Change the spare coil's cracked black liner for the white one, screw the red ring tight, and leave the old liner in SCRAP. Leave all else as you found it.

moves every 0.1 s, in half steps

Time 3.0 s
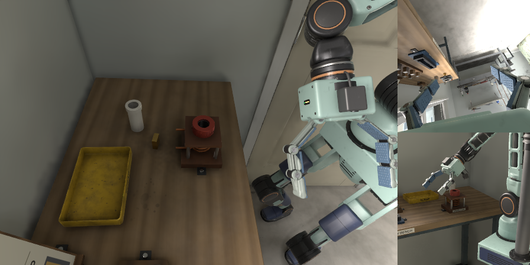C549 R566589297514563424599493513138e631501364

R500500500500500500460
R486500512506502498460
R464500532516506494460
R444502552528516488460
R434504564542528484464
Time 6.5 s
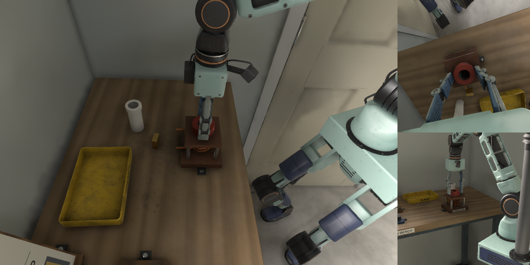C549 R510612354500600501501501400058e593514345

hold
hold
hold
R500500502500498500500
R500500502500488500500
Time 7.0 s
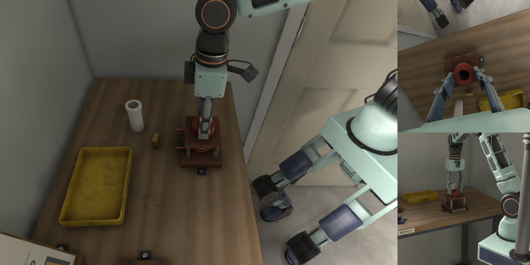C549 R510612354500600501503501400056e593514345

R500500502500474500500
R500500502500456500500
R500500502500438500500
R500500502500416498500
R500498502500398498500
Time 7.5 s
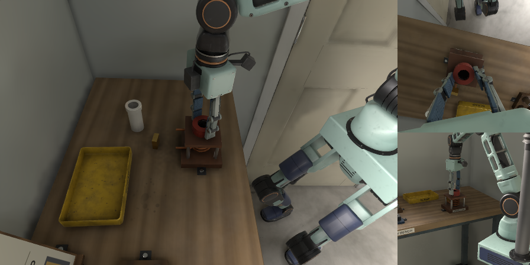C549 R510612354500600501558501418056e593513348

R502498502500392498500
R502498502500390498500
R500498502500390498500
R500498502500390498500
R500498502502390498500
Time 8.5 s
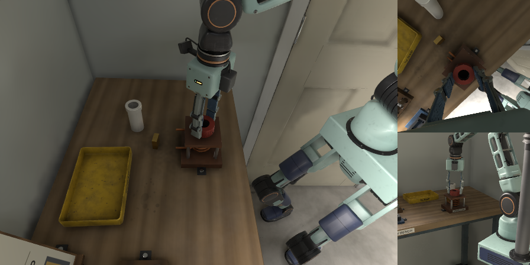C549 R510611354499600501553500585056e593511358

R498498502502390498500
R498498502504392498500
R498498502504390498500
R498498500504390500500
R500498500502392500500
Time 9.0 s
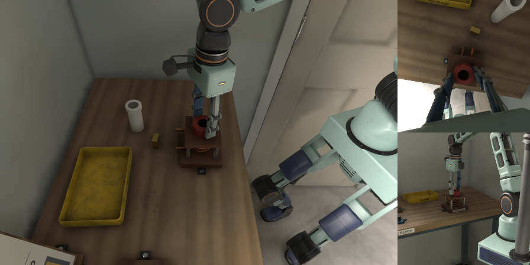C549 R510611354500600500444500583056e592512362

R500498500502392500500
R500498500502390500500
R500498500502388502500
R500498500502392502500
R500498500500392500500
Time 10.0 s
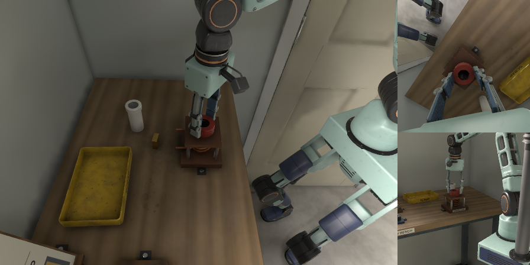C549 R510611354499600502445501416056e591512371

R502498500500394498500
R502498500500412498500
R502498502500434498500
R502498502500466498500
hold
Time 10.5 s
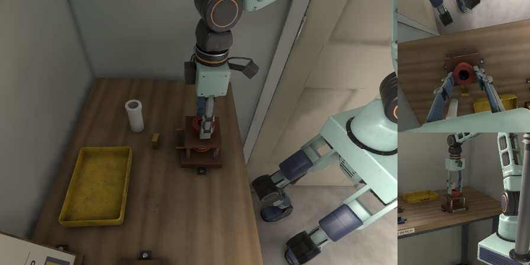C549 R510611354499600501515501401056e591513375

hold
R500500500500500500500
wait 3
R500500500500502500510
hold
R500500500500500500500
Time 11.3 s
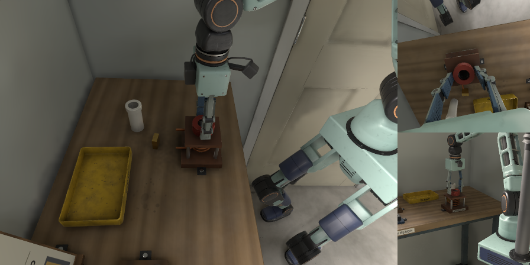C549 R510611354499600501514501401066e590513375

hold
R500500500500502500500
R502500500500522500500
R502500500500548500500
R502500500500574500500
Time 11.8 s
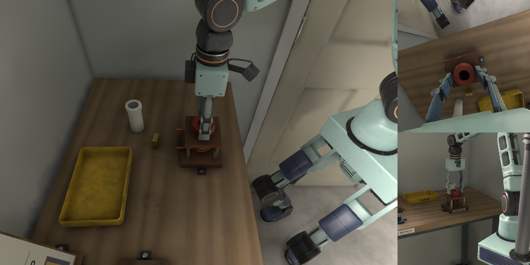C549 R510611354499600501497501400066e591513373

R500500502500594500500
R500500500500602500500
R500502500500602500500
R500502500500602500500
R500500500500604502500
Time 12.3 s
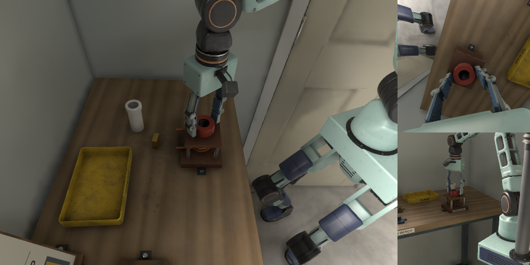C549 R510612354500600501417501444066e591512369

R500500500500604502500
R500500500500602500500
R500500500500604500500
R500500500500604500500
R500500500500604500500
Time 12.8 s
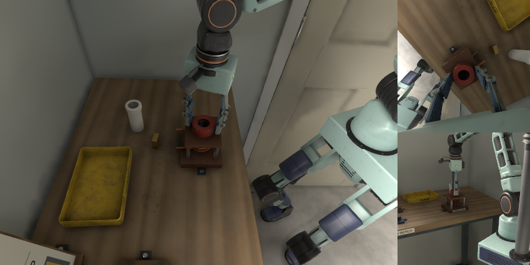C549 R510611354499600501408499539066e592512364

R500502500500602500500
R500500500500602500500
R500500500500606500500
R500500500500602502500
R500500500500602502500
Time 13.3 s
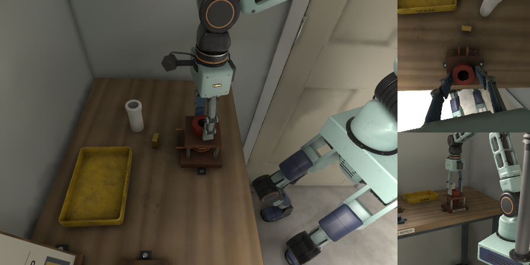C549 R510612354500600501482498598066e592512360

R500500500500604500500
R500500500500604500500
R500500500500604500500
R500500500500602502500
R500500500500604502500
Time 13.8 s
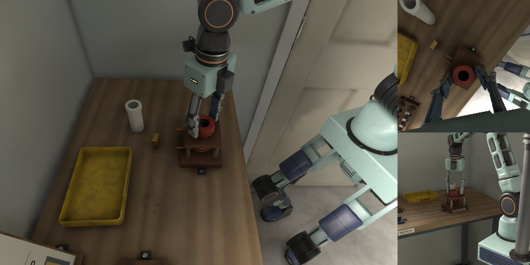C549 R510612354500600501572499569066e593512355

R500500500500604500500
R500500500500604500500
R498500500500604502500
R500500498500604502500
R500500500500602500500
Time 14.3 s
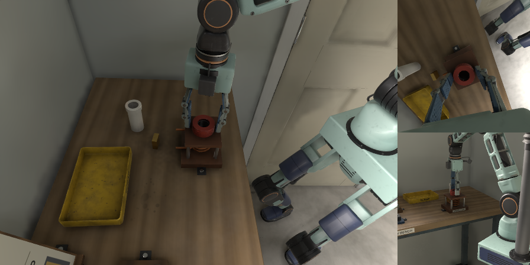C549 R510611354500600501597501477066e593512351

R500500500500604500500
R500500500500606502500
R500500500500602502500
R500500500500602502500
R500500500500590500500
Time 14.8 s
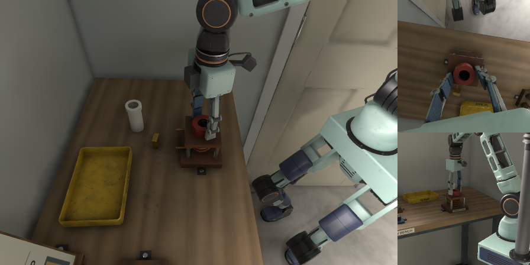C549 R510611354499600501535502406066e593513345

R500500500500572500500
R498500500500542500500e500500498
R500500500
hold
hold
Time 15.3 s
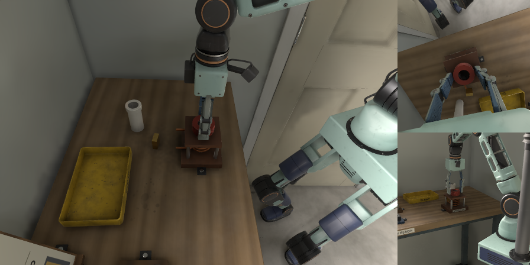C549 R510611354500600501501501400066e593514344

R500500500500500500483
hold
hold
hold
hold
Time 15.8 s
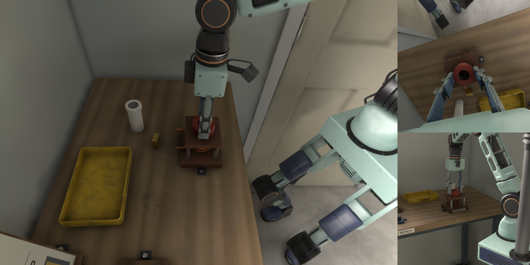C549 R510611354500600501501501400055e593514344

hold
R500500502500496500500
R500500502500478500500
R500498502500454500500
R500498502500426500500
R500496502500406500500
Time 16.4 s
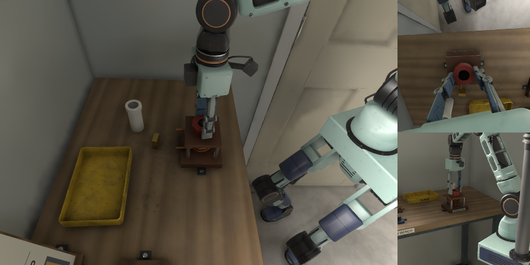C549 R510611354500600501533501406055e593513346

R500496502502396498500
R500494502502396498500
R500494502500394500500
R500494502500396500500
R500494502500398498500
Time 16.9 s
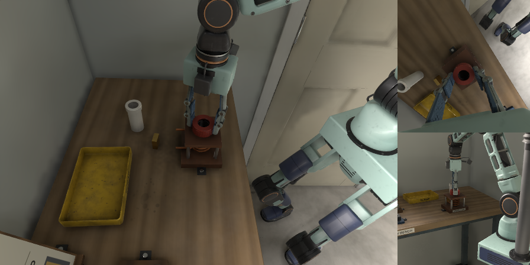C549 R510611354499600501597501476055e593512351

R500492502500396498500
R500494502500396498500
R500494502502394498500
R500494502502394498500
R500494502502396498500
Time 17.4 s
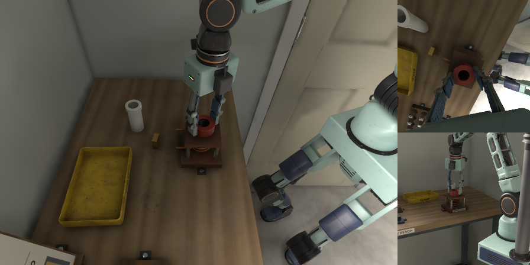C549 R510611354499600501573500569055e593511356

R500494502502398498500
R500494502502396498500
R500494502504396498500
R500494502504396500500
R500494500502396500500
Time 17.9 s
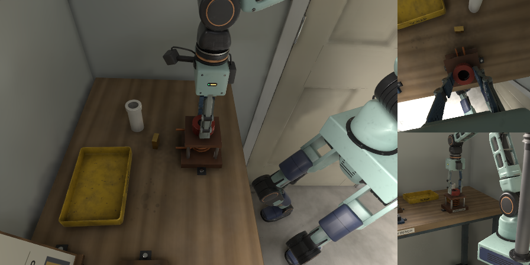C549 R510611354500600500483500599055e593511360

R500494500504396500500
R500494500502396500500
R500494500502394500500
R500494500502396500500
R500494500502396500500
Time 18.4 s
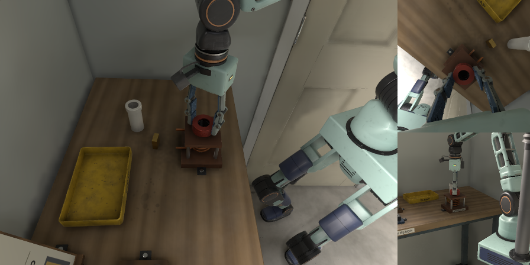C549 R510611354500600501408500539055e592512364

R500494500500396500500
R500494500500396500500
R502494500500396500500
R502494500500396500500
R502494500500398500500
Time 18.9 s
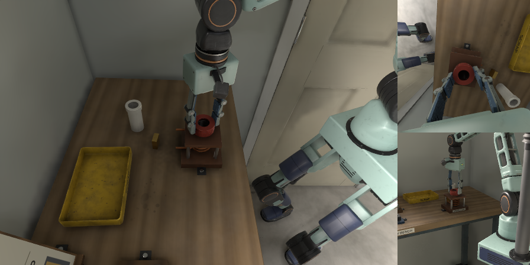C549 R510611354500600501416500445055e592512368

R502494500500394500500
R502494502500396498500
R502494502500398498500
R502494502500410500500
R502494502500428500500
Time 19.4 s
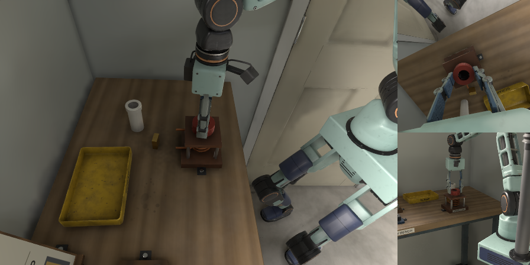C549 R510611354499600501496501400055e591512373

R502494502500458498500
hold
hold
R502500500500500500500
hold
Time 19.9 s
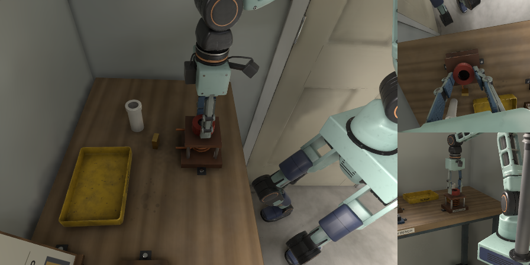C549 R510611354499600501515501401055e591513374

hold
hold
R500500500
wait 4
R500500500500500500511
hold
hold
hold
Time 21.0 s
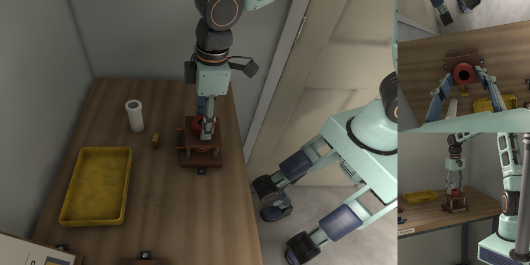C549 R510611354499600501515501401066e591513374

R500498500500514500500
R502496500500538500500
R502496500500564500500
R500500500500586500500
R500502500500600500500
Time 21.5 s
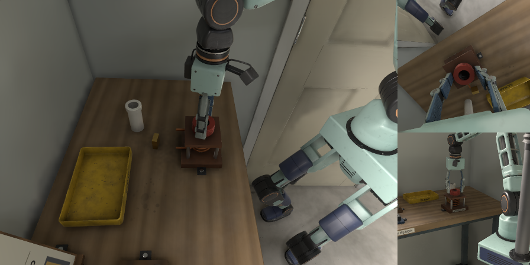C549 R510610354500600501471501404066e591512371

R500502500500604500500
R500502500500604500500
R498502500500604500500
R500502500502606502500
R500500500502604502500
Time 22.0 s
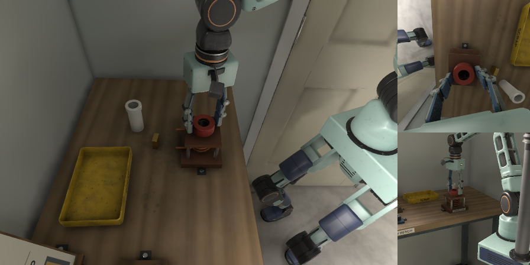C549 R510611354499600502404500473066e592512367

R500500500500604500500
R500500500498602500500
R500500500500604500500
R500500500500606500500
R500500500500606500500
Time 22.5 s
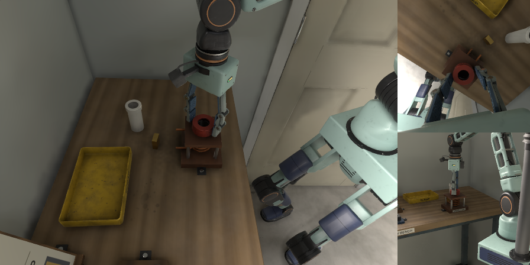C549 R510611354500600501425499566066e592512362

R500500500500602502500
R500500498500604502500
R500500500500602500500
R500500500500602500500
R500500500500604500500
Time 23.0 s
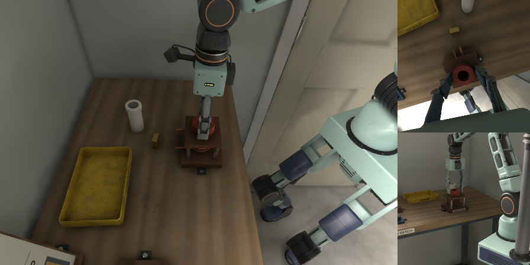C549 R510611354500600501513499599066e592511358

R500500500500604500500
R500500500500602502500
R500500500500606502500
R500500500500606502500
R500500500500602500500
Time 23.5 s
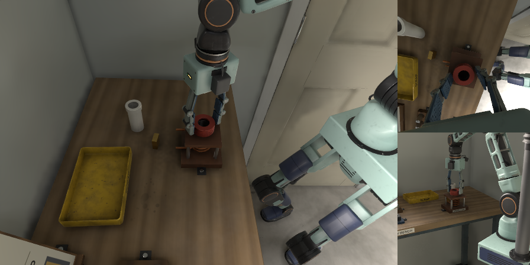C549 R510611354499600501590500543066e593512353

R500500500500604500500
R500500500500606502500
R500500500500604502500
R500500500500602500500
R500500500500604500500
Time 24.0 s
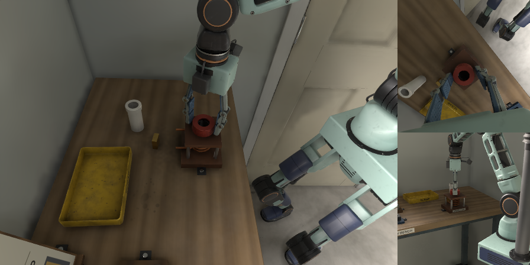C549 R510611354500600501586501448066e593513348

R500500500500604502500
R500500500500604502500
R500500500500594502500
R500500498500578500500
R500500500500554500500
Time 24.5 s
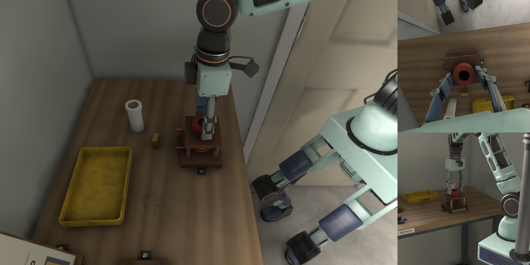C549 R510611354500600501511501401066e593514343

R498500500500524500500
R500500500
hold
hold
R500500500500500500483
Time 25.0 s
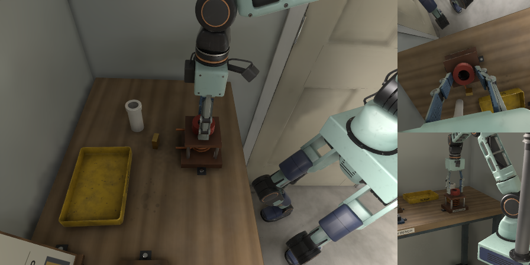C549 R510611354500600501501501400066e593514342

hold
hold
hold
hold
R500500500500500500493
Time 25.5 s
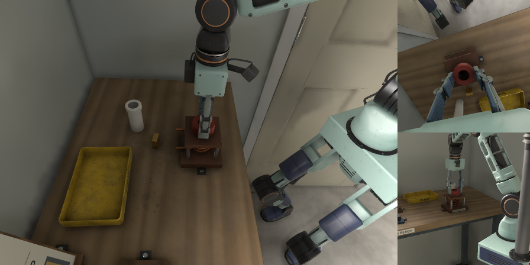C549 R510611354500600501501501400056e593514342

R500500500500486500504
R500498500500462500500
R500498502500436500500
R500498502500414498500
R500496502500402498500
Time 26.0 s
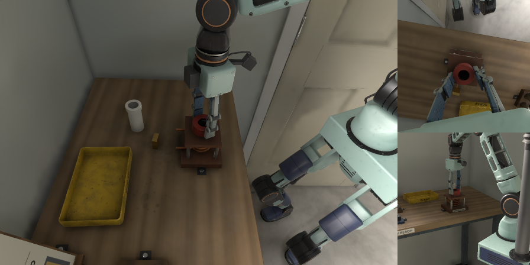C549 R510611354500600501553501415056e593513345

R500496502500398500500
R500494502500396500500
R500494502500396498500
R500494502500398498500
R500494502500396498500
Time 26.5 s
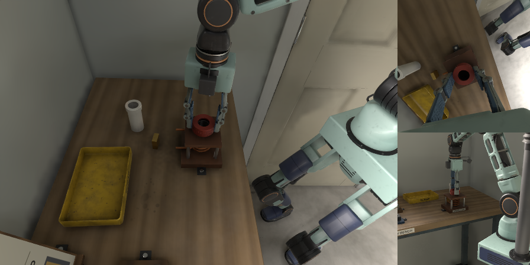C549 R510611354499600501600501497056e593512351

R500494502500394498500
R500494502500396498500
R500494502500394498500
R500494502502396498500
R500494502502398498500
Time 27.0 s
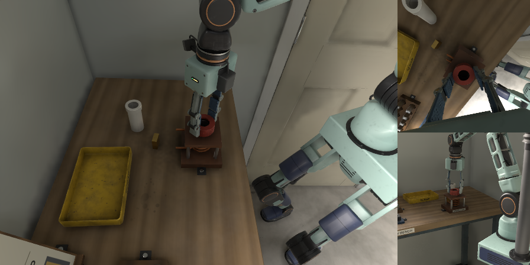C549 R510611354499600501557500582056e593511355

R500494502502396498500
R500494502502396498500
R500494500502396498500
R500494500502396498500
R500494500502396500500
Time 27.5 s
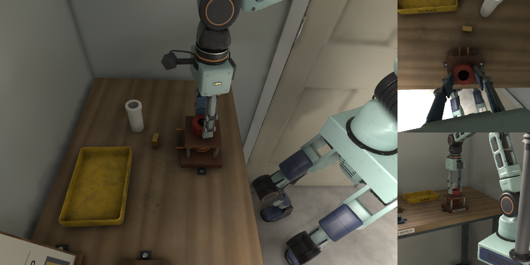C549 R510611354500600501463499593056e593511360

R500494500502394500500
R500494500502394500500
R500494500502398500500
R500494500500394500500
R500494500500396500500
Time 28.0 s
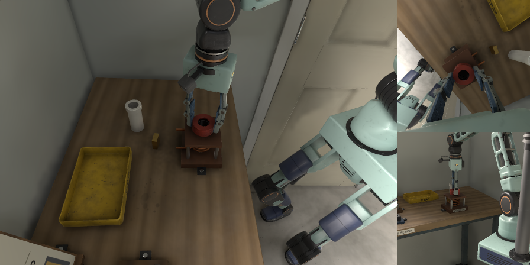C549 R510611354500600501402500519056e592512364

R500494500500396500500
R500494500500394500500
R502494500500396500500
R502494500500396500500
R502494500500398498500
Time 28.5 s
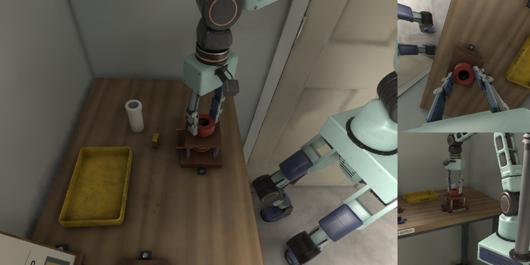C549 R510610354499600501431501428056e592512368

R502494500500398498500
R502494500500396498500
R502494500500402498500
R502494500500420498500e496504520
R502500500500446500500
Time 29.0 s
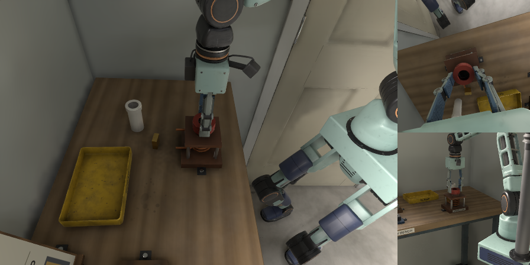C549 R510609354500600501509501400056e591512373

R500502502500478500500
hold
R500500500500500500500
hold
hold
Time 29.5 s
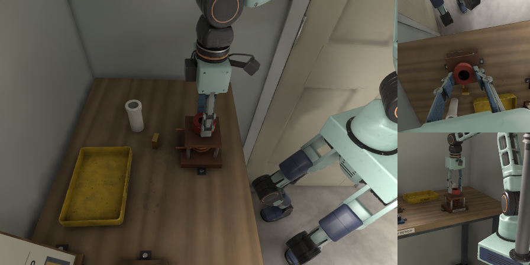C549 R510609354499600501515501401056e591512373

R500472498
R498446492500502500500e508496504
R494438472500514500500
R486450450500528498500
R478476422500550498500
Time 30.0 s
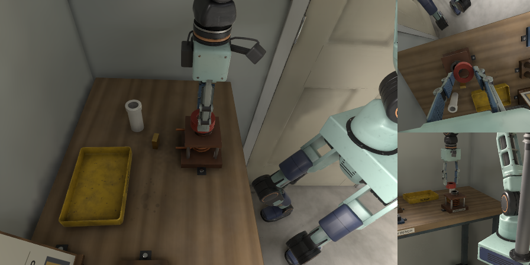C549 R508597346500600501498501400056e591512372

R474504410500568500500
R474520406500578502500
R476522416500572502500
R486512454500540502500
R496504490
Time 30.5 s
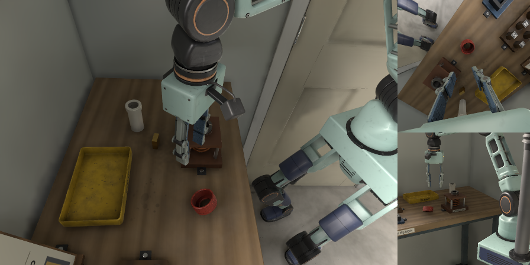C549 R502601327500600502447501415050e582518361

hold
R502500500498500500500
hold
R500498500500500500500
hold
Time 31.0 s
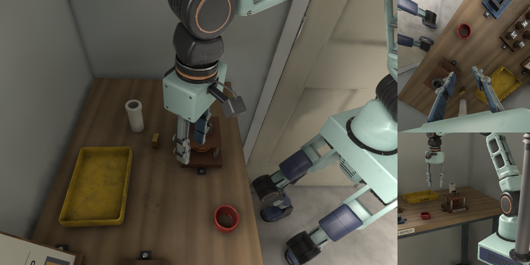C549 R502600327500600501447501415050e582518361

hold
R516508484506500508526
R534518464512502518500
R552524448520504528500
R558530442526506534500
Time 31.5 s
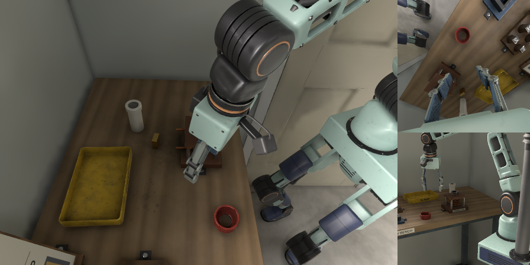C549 R510605319484598513445502416076e591513357

R562534438528506538500
R560538440530506540500
R554544448528506540500
R546554454526506540500
R530558470524504536500
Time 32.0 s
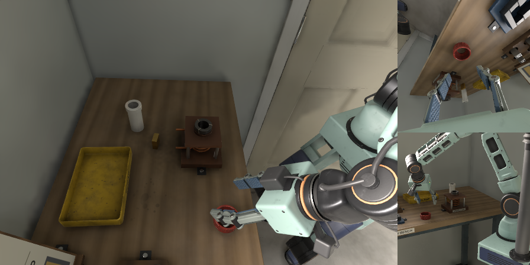C549 R525617304451579538441502420076e600512340

R514556484520504530500
R506544496510502518500
R502530500
R500514502500500500500
hold
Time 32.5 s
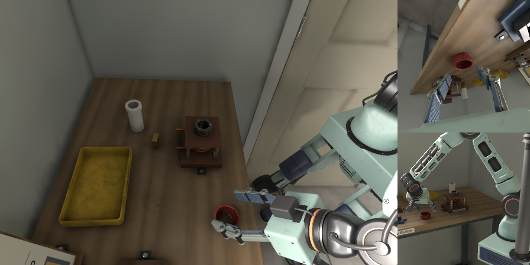C549 R526626303443570544440501420076e596517329

hold
hold
R498520496
R498538494
R498540494
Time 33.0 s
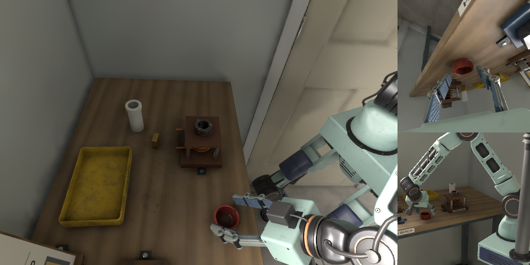C549 R526631302444570544440501420076e594519327

R500530498
R500516500
hold
hold
R500500500500500500472
R500500500
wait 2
